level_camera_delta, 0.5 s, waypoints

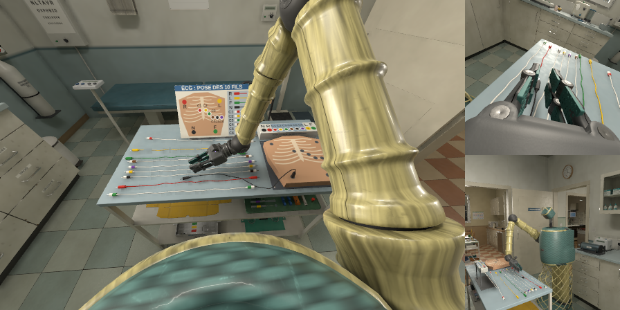R -171 548 446, -90 36 -25, -27 0 96, 21. Base. Head -8 47. Camera 1455, 0 73 68, 100 0 0

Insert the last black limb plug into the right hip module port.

R461557489500501500500 B500500500
